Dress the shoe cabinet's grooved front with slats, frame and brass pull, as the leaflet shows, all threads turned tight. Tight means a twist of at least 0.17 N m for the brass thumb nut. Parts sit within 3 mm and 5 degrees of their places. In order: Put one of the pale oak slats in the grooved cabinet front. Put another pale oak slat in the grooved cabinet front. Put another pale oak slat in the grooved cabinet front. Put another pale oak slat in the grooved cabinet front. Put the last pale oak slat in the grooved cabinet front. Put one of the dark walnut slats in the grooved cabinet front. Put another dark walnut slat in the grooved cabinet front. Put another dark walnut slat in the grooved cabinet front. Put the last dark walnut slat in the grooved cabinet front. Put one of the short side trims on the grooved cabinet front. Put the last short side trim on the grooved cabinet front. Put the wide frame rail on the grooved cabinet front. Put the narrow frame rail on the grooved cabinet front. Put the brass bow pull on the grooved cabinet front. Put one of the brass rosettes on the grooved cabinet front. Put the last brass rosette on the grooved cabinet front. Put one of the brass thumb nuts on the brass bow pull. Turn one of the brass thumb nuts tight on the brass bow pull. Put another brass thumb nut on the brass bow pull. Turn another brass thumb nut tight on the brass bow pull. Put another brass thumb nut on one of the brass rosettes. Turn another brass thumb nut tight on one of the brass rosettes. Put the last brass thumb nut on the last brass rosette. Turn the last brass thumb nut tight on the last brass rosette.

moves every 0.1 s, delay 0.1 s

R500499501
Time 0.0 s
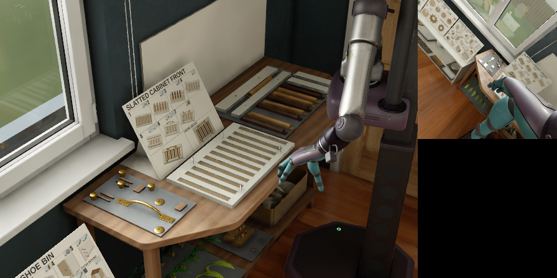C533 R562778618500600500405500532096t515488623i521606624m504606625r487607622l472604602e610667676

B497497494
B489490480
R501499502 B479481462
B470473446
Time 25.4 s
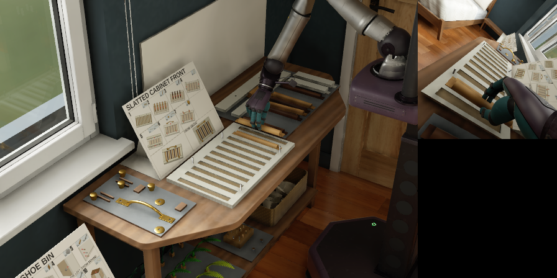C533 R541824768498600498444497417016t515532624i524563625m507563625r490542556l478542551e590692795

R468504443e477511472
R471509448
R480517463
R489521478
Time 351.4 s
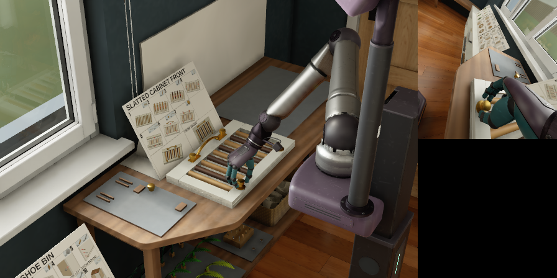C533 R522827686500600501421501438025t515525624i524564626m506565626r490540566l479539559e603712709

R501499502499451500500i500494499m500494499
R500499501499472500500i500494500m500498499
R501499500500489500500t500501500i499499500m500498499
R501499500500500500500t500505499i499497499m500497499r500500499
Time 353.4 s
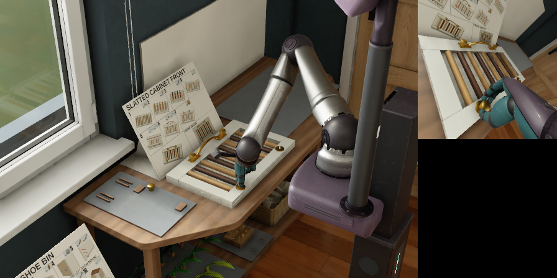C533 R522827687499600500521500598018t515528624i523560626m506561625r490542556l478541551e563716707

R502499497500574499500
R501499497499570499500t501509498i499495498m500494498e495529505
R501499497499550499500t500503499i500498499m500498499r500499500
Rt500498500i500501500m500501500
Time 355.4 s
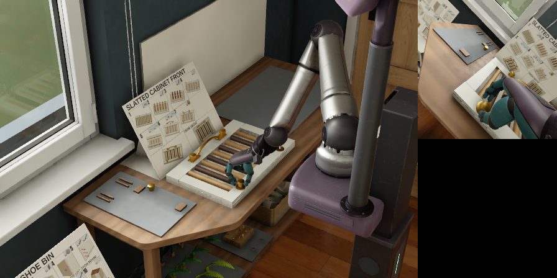C533 R521827686500600500400500505029t516525624i523568626m506569625r490540565l479539559e591700705

R504500502500429500500e550538512
R504500504500429500500t499499500i500494499m500496500r500500501e535546515
R502499504499430500500e511545515
R501499503499433500500i500495500m500496500
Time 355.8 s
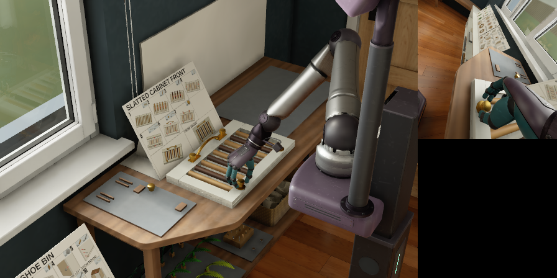C533 R522827686500600501428501430025t515524624i523563625m506565625r490540566l479539559e603713709

R500499502499451500500i500496500m500495500
R500499501499472500500i500496500
Ri500499500m501500500
R500499500500497500500t501504499i500498499m500499499
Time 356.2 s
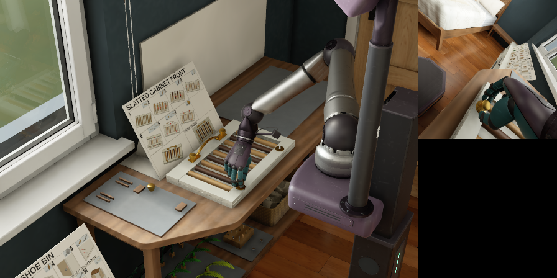C533 R522827687500600500456500410024t515524624i524562626m506564626r490540566l479539559e599720712

R500499500500499500500t501509498i499496498m500497498r500500497l500501498
Rt501513498i499494498m500494498l501500497
Rm500495498r500500497l501500497
Ri499494498m500494498r500500497l501501498
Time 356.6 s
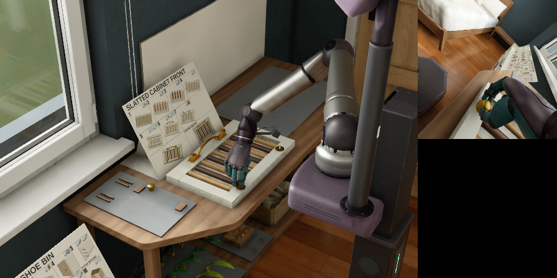C533 R522827687500600500457500410019t516529624i523562625m506563625r490540563l479539557e599720712

Rt500509498i499493498l501500498
Rr500500497l500500498
Rl500500498
R500499500500504500500r500501497l500500498
R500499500500523500500
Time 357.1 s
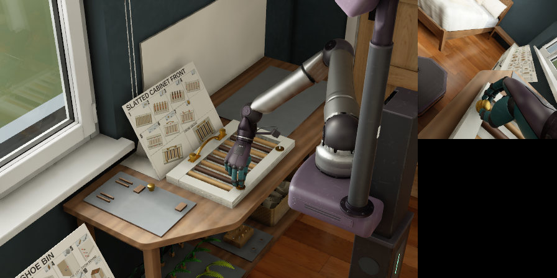C533 R522827687500600500456500410018t516529624i524561625m506563625r490540559l479540554e599720712

R500499499500546500500r500501498l500501498
R501499499500563500500
R500499499500570501500
R500499499500572501500t501510497r500501499l500501499
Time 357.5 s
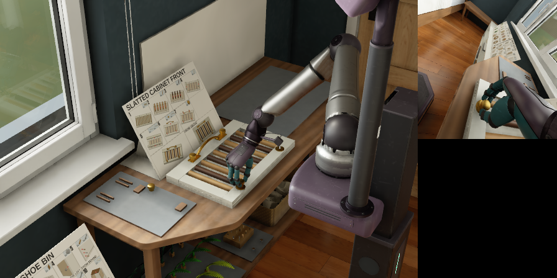C533 R522827686501600500408500460018t515528624i524561625m506562625r490541557l478541552e603711708

R500499499500573501500
R500499500500573500500e446472490
R501499501501573500500i499496499r499501499
R502499501501572499500e440503498
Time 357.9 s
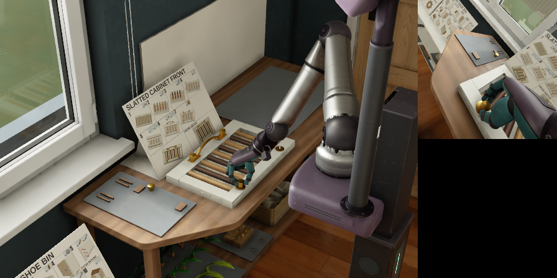C533 R521827687499600498405500533018t514527624i523559625m506562625r490542556l478541551e589700705

R502500500501572499500
R502500500501572498500e442523501
R503500499501572498500
R502500499501572498500e454532501
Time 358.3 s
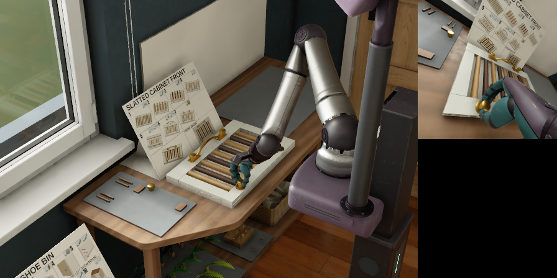C533 R521827687499600499461500592018t515527624i523560625m506561625r490543556l478542551e570706705

R502500498500572498500
R502500498500572499500e472534502
R501500497500573499500
R501500497500573499500e488531505
